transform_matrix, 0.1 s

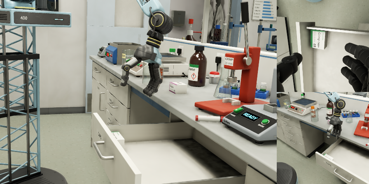R 791 89 1008, -16 -29 -94, 49 81 -33, 89, tips 0 -57 176, 30 55 178, 0 55 178, -30 55 178. Camera 1707 -970 1269, -64 74 -20, 75 66 5
matrix: -0.857 0.489 -0.165 0.791 0.516 0.806 -0.290 0.089 -0.009 -0.333 -0.943 1.008; gripper: 0.089; thumb: 0.000 -0.057 0.176; index: 0.030 0.055 0.178; middle: 0.000 0.055 0.178; ring: -0.030 0.055 0.178

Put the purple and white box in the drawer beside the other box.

matrix: -0.856 0.501 -0.127 0.792 0.516 0.826 -0.225 0.138 -0.007 -0.258 -0.966 1.030; gripper: 0.090; thumb: 0.000 -0.058 0.176; index: 0.030 0.056 0.178; middle: 0.000 0.056 0.178; ring: -0.030 0.056 0.178
